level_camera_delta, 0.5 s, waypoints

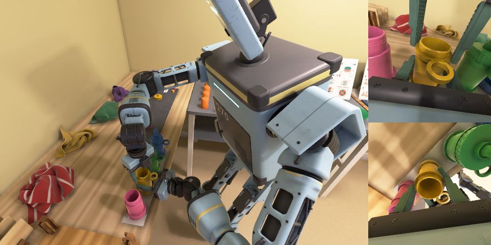R -162 605 447, 0 100 0, 65 0 76, 62. L -161 647 447, -93 17 31, 32 1 95, 58. Base. Camera 718, 0 61 79, 100 -1 0

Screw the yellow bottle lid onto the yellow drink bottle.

R501504499500500500516 L500500500500500500490 B500500500
